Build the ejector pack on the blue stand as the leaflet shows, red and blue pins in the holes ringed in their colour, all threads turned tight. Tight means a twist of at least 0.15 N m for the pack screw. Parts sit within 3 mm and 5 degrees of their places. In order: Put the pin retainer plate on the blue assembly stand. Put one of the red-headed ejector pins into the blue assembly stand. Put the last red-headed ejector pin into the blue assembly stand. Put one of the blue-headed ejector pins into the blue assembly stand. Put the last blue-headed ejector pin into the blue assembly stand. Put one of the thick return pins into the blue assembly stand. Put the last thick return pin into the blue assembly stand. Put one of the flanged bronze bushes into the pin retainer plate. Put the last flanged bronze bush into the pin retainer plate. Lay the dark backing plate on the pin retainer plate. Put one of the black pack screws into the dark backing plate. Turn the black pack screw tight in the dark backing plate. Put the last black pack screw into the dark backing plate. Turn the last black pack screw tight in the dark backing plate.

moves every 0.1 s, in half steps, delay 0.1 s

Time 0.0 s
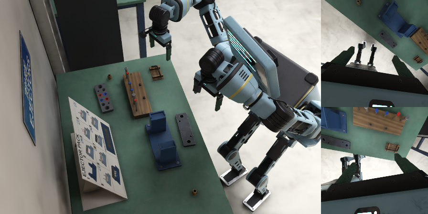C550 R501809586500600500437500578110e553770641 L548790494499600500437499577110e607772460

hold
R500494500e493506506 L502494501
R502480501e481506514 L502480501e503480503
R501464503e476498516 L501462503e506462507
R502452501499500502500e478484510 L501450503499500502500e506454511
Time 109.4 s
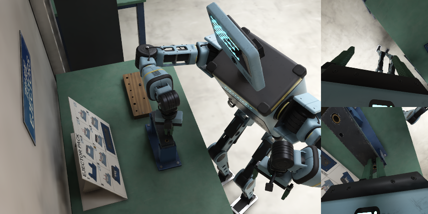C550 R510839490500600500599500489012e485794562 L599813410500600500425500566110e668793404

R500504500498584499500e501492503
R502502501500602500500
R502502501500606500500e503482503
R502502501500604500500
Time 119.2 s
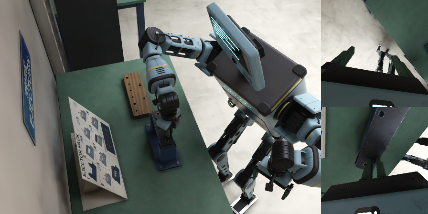C550 R510840490500600500568500574012e492772563 L599813409500600500425500566110e668793404

R500500500
hold
R500498500500492500500
R500500500500454500500
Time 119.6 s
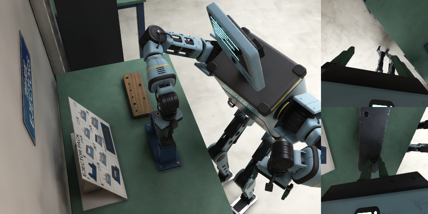C550 R510841490500600500580500560019e494769563 L599813409500600500425500566110e668793404

R500500500500412500500
R500500500500392500500e488522502
R500500500500388500500
R500500500500388500500
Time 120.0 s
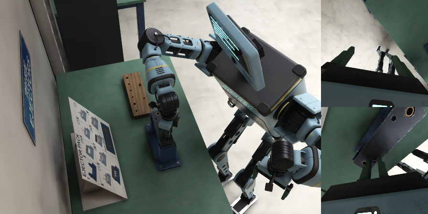C550 R510840490500600500528500596019e492773564 L599813410500600500425500566110e668793404

R500502500500390500500e491522501
R500500500500388500500
R500500500500388500500e494516500
R500500500500388500500
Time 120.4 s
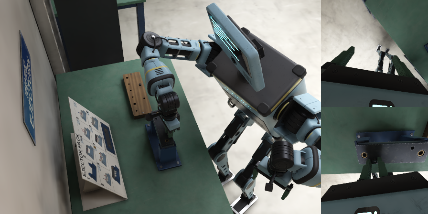C550 R510840490500600500448500585019e489778564 L599813409500600500425500566110e667793404

R500500500500388500500
R500502500500388500500e494518500
R500500500500388500500
R500500500500390500500
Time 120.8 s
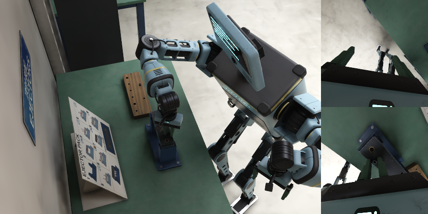C550 R510841490500600500402500518019e488782564 L599813410500600500425500566110e667793404

R500500500500388500500e494520498
R500500500500388500500
R500500500500388500500e497514497
R500502500500388500500
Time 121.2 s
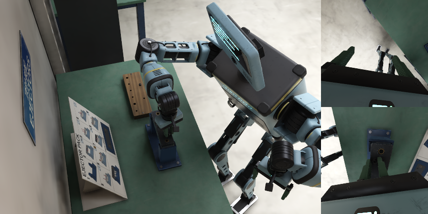C550 R510841490500600500421500439019e487787563 L599813410500600500425500566110e668793404

R500500500500390500500e497510501
R500500500500390500500
R500498500500388500500
R500500500500388500500e496516498
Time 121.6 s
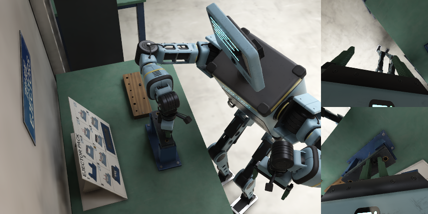C550 R510840490500600500492500400019e486790563 L599813410500600500425500566110e667793404

R500502500500390500500
R500500500500390500500e498510499
R500502500498388499500
R500498500498390499500e497512501
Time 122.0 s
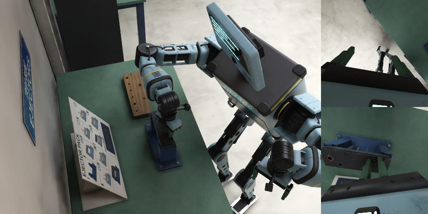C550 R510841490500600500569500428019e485793562 L599813409500600500425500566110e668793404

R500500500500390500500
R500500500500388500500e499508497
R500500500500396500500
R500500500500436500500
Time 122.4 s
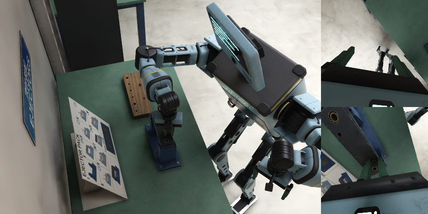C550 R510841490500600500600500502019e485796562 L599813409500600500425500566110e667793404

R500500500500478500500
hold
R500500500500500500481
hold
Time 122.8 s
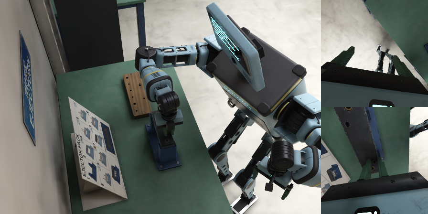C550 R510840490500600500598500521017e485797562 L599813410500600500425500566110e667793404

hold
hold
hold
hold
R500502500500546500500
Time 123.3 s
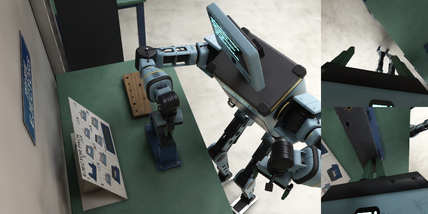C550 R510840490500600500598500521011e485796562 L599813410500600500425500566110e667793404

R500502500500592500500e499488502
R500502500500610500500
R500502500500612500500e502488501
R501502498500612500500
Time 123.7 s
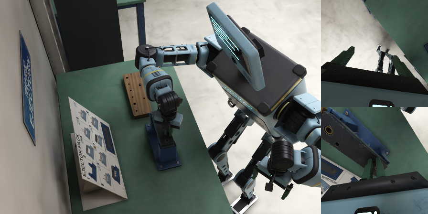C550 R510840490500600500591500457011e485795562 L599813410500600500425500566110e667793404

R503502499500612500500e504484502 Le500500500
R503502499500612500500
R503502499500610500500e504484502
R503502499500612500500
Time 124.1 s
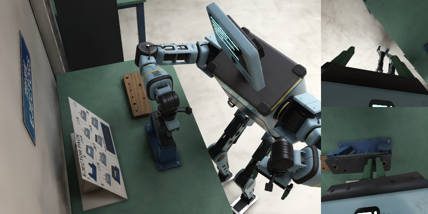C550 R509840490500600500529500404011e485792563 L599813410500600500425500566110e668793404

R503502499501612498500
R503502499501610498500e502488501
R501502498500612500500
R501502498500612500500e504484502
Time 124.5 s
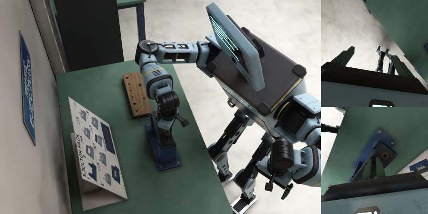C550 R509840490500600500448500414011e486789563 L599812410500600500425500566110e667793404

R501502498500610500500
R501502498500612500500e506480502
R501502498500612500500
R501502498500610500500e506480502
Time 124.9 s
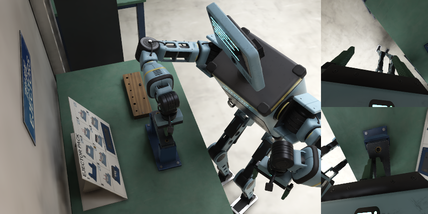C550 R510840490500600500402500481011e487785563 L599813410500600500425500566110e668793404

R501502498500610500500
R501502498500610500500
R501502498500612500500e506482502
R501502498500612500500
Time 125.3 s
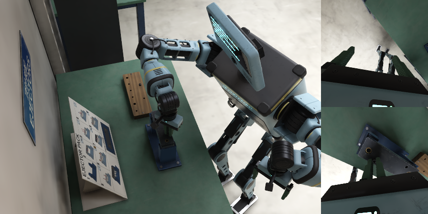C550 R510841490500600500420500559011e488782564 L599813410500600500425500566110e668793404

R501502498500614500500e509476499
R501502498500612500500
R501502498500612500500
R501502498500612500500e511476500
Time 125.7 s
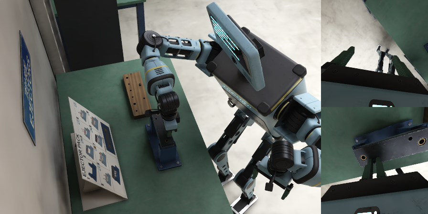C550 R510841490500600500491500600011e490777564 L599813410500600500425500566110e668793404

R501504498500610500500
R500504500500610500500
R500504500500602500510e513474499
R500504500500564500508
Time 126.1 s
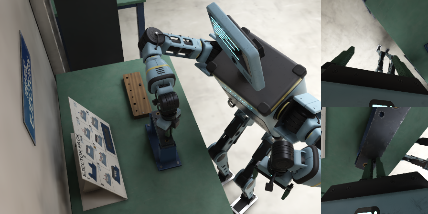C550 R510841490500600500567500574011e492772564 L599813410500600500425500566110e668793404

R500502500500524500500
hold
R500498500500492500500
R500500500500454500500
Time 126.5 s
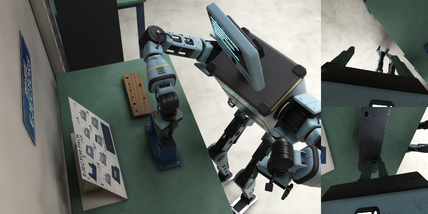C550 R510841490500600500580500560019e493770563 L599813409500600500425500566110e668793404

R500500500500412500500
R498500499500392500500e489522500
R498500499500390500500
R500500500500390500500
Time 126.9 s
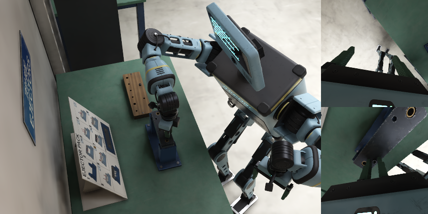C550 R509841490500600500528500596019e491774564 L599813410500600500425500566110e668793404

R500500500500388500500e492520499
R500500500500388500500
R501500498500388500500
R500502500500390500500e493518501
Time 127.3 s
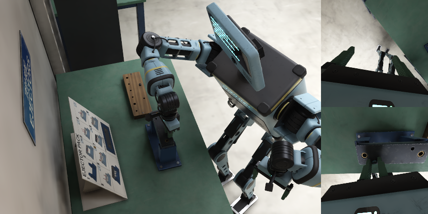C550 R510841490500600500448500585019e489778564 L599813410500600500425500566110e668793404

R500500500500388500500
R502500501500388500500
R502500501500388500500e493520501
R500500500500390500500
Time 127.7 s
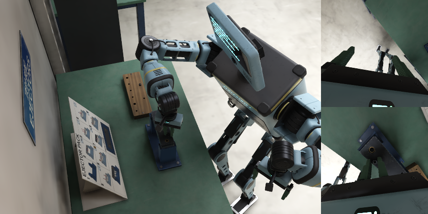C550 R510841490500600500402500518019e488783563 L599813410500600500425500566110e668793404

R500500500500388500500e496514498
R500502500500388500500
R500500500500388500500e496514498
R498500499500390500500
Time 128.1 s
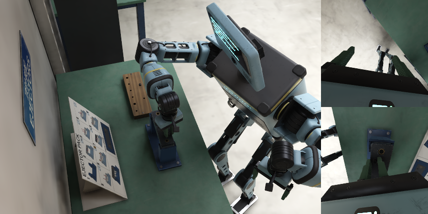C550 R510841490500600500421500439019e486787563 L599813410500600500425500566110e668793404

R498500499500388500500
R500502500500388500500e497516497
R500500500500388500500
R502500501500388500500e498510499
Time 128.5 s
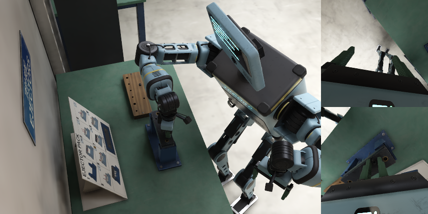C550 R510841490500600500493500400019e486791563 L599813409500600500425500566110e668793404

R500500500500390500500
R500500500500390500500e498510499
R500500500498388499500
R500500500498388499500e498510499
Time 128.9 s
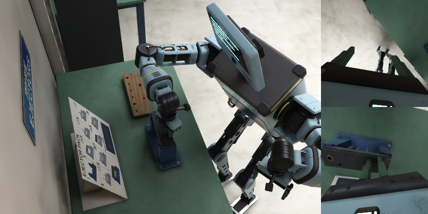C550 R510841490500600500569500427019e485793562 L599813409500600500425500566110e668793404

R500500500500388500500
R500500500500388500500
R500502500500396500500e498512499
R500500500500436500500
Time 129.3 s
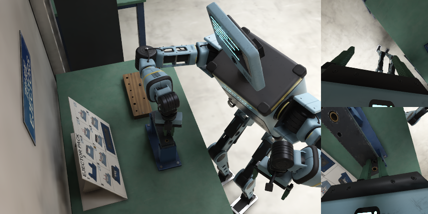C550 R510841490500600500600500502019e485796562 L599813409500600500425500566110e668793404

R500500500500478500500
hold
R500500500500500500481
hold
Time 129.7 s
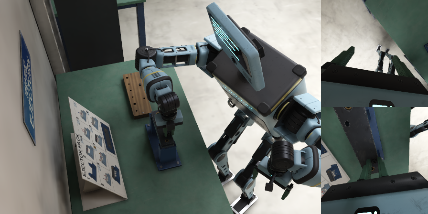C550 R510841490500600500598500521019e485797562 L599813410500600500425500566110e668793404

hold
hold
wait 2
R500500500500546500500
R500500500500592500500e499486502
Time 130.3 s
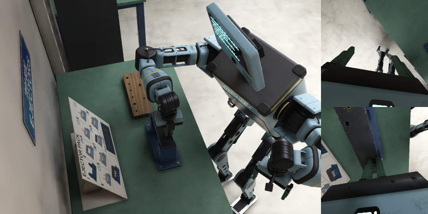C550 R510841490500600500598500521012e485797562 L599813409500600500425500566110e668793404

R500500500500610500500
R500500500500612500500
R502500501500612500500e503488499
R502500501500610500500
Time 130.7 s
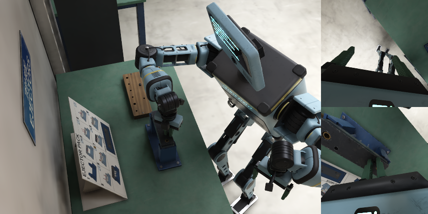C550 R509841490500600500586500448012e485795562 L599813410500600500425500566110e668793404

R502500501500612500500e503482503
R503500499500612500500
R503500499500612500500
R503500499501610498500e503488497
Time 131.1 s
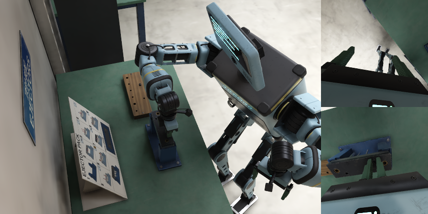C550 R509841490500600500519500402012e485792563 L599813410500600500425500566110e668793404

R503500499501610498500
R503500499500612500500e504482500
R503500499500612500500
R501500498500610500500e504484500
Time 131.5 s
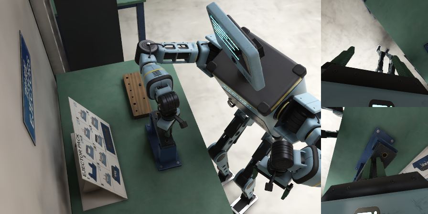C550 R509841490500600500440500420012e486789563 L599813410500600500425500566110e668793404

R502500496500612500500
R502500496500612500500e506478500
R502500496498612499500
R502500496498610499500
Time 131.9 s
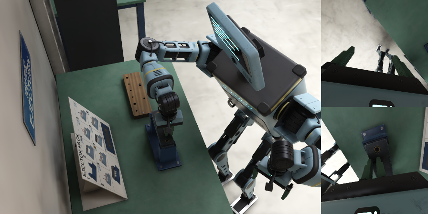C550 R510841490500600500400500491012e487785563 L599813410500600500425500566110e668793404

R501500498498610499500e507480499
R501500498500612500500
R499500497500612500500
R499500497500612500500e507482499
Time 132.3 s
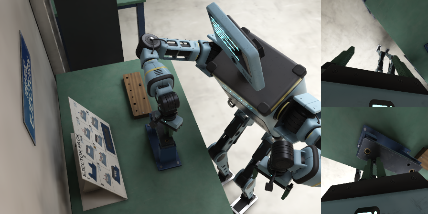C550 R510841490500600500426500568012e488781564 L599813410500600500425500566110e668793404

R499500497500612500500
R499500497499612502500e511474500
R499500497499610502500
R498500499500610500500e512474498
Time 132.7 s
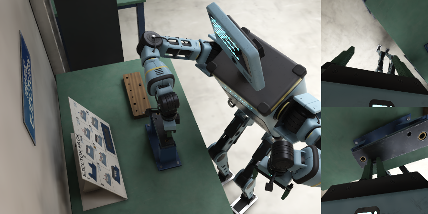C550 R510841490500600500502500600012e490777564 L599813410500600500425500566110e668793404

R498500499500610500500
R500500500500604500510
R500500500500566500507
R500500500502516501500
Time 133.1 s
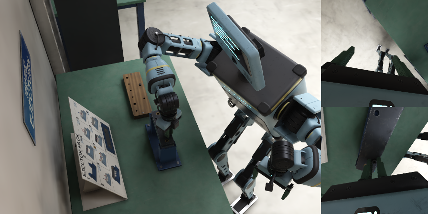C550 R510841490501600500574500568022e492772563 L599813409500600500425500566110e668793404

R500500500500458500500e499504497
R500500500500412500500
R500500500500394500500
R498500499500392500500e491520501
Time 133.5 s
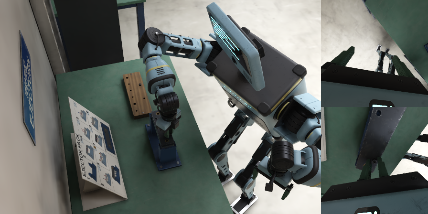C550 R510841490500600500556500583019e492773563 L599813409500600500425500566110e668793404

R498500499500392500500
R500500500500390500500
R502500501500390500500e490522502
R500500500500392500500
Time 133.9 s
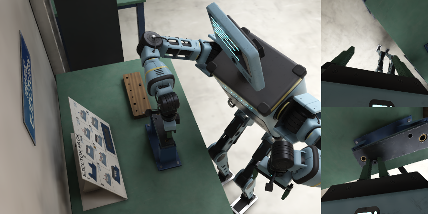C550 R510841490500600500478500598019e489778563 L599813409500600500425500566110e668793404

R500500500500390500500e494518500
R500500500500390500500
R500498500500390500500e495514502
R500500500500390500500
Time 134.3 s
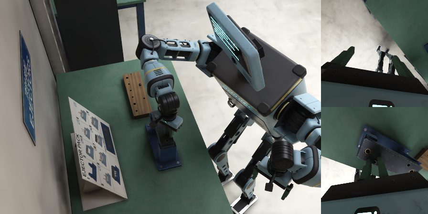C550 R510841490500600500414500550019e488783563 L599813409500600500425500566110e668793404

R500500500500392500500
R500500500500392500500e496514500
R500500500500392500500
R500500500500392500500
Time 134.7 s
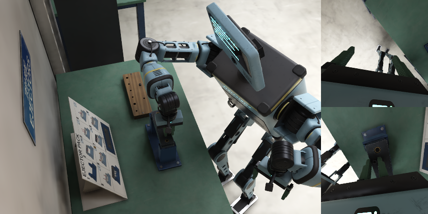C550 R510841490500600500404500471019e487786563 L599813409500600500425500566110e668793404

R500500500500392500500e496516498
R500500500500392500500
R500500500500390500500e497510501
R500500500500390500500
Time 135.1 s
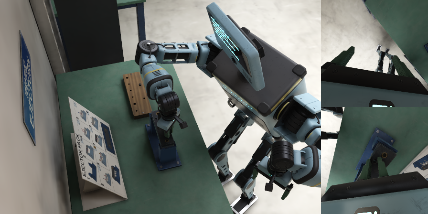C550 R510841490500600500455500410019e486790563 L599813410500600500425500566110e668793404

R500500500500390500500
R500500500500390500500e497510501
R500500500500390500500
R500498500498390499500
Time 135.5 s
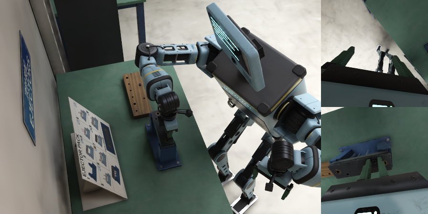C550 R510841490500600500536500407019e485792563 L599813410500600500425500566110e668793404

R500500500498392499500e498512499
R500500500500390500500
R500500500500390500500
R500500500500398500500e499510497
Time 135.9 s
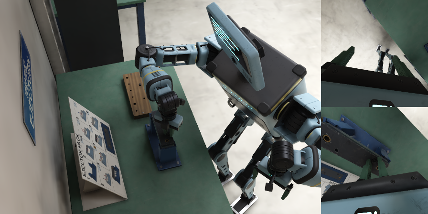C550 R510841490500600500593500462019e485795562 L599813410500600500425500566110e668793404

R500500500499436502500
R500500500500476500500
hold
R500500500500500500481
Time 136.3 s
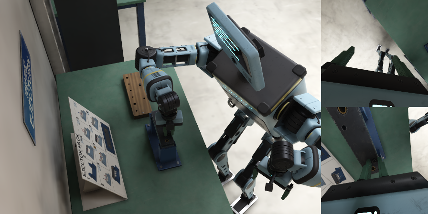C550 R510841490500600500599500511019e485797562 L599813410500600500425500566110e668793404

hold
hold
hold
hold
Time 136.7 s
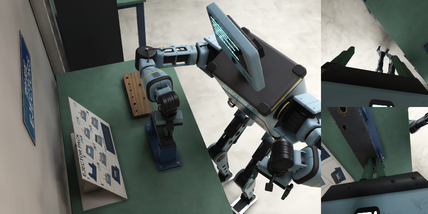C550 R510841490500600500599500511011e485797562 L599813409500600500425500566110e668793404

hold
R500500500500546500500
R500500500500590500500e499488502
R500500500500604500500
R500500500500606500500e502488501
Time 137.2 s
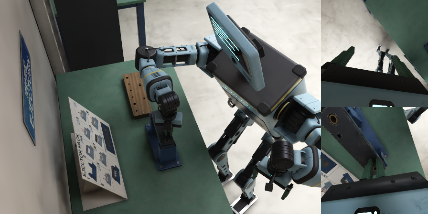C550 R510841490500600500598500478011e485796562 L599813410500600500425500566110e668793404

R500500500500606500500
R503500499500608500500e504484502 Le500500500
R503500499500606500500
R503500499500606500500
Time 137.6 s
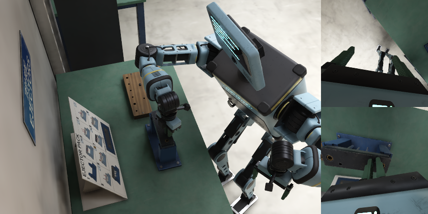C550 R509841490500600500553500415011e485793563 L599813410500600500425500566110e668792404

R503500499500606500500e503484503
R503500499500608500500
R503500499500606500500
R501500498500606500500e503482503
